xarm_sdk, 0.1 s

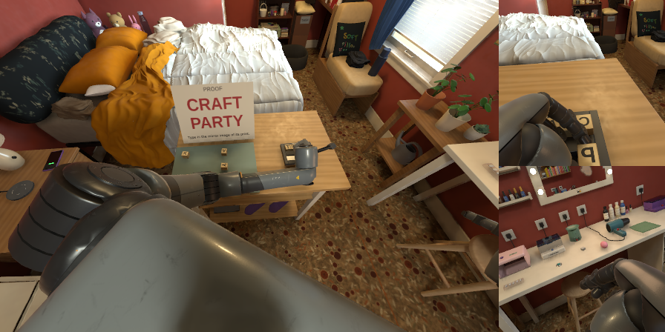R 420 -410 1079, 76 -4 -65, -10 -99 -6, 96, tips 17 -13 122, 29 106 123, 6 107 125, -18 107 121. L 641 -4 835, 34 -42 -84, -71 -70 7, 11, tips 16 -28 123, 25 -67 125, 6 -45 64, -14 -43 56. Base. Head 27 58. Camera 112 32 1449, 48 25 -84, 46 -89 0
right.set_servo_cartesian([419.9, -409.6, 1079.5, -174.9, -49.1, -9.9])
right.set_gripper_position(850)
right.move_thumb(16.8, -12.7, 121.9)
right.move_index(29.1, 106.0, 123.5)
right.move_middle(5.6, 107.0, 124.6)
right.move_ring(-18.0, 106.8, 121.1)
left.set_servo_cartesian([640.8, -3.9, 834.6, 175.6, -32.4, -43.1])
left.set_gripper_position(100)
left.move_thumb(16.4, -28.1, 123.2)
left.move_index(25.3, -66.6, 124.9)
left.move_middle(5.6, -45.2, 63.5)
left.move_ring(-13.5, -42.6, 56.2)
base.move(0.0, 0.0, 0.0)
head.move(27.5, 57.5)

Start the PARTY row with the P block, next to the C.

right.set_servo_cartesian([419.8, -409.4, 1079.6, -174.9, -49.1, -9.9])
left.set_servo_cartesian([642.9, -3.6, 832.8, 171.6, -31.3, -41.4])
left.set_gripper_position(0)
left.move_thumb(19.1, -37.5, 121.1)
left.move_index(24.3, -55.9, 121.4)
left.move_middle(5.6, -45.3, 63.5)
left.move_ring(-13.4, -42.6, 56.1)
base.move(0.0, 0.1, 0.0)
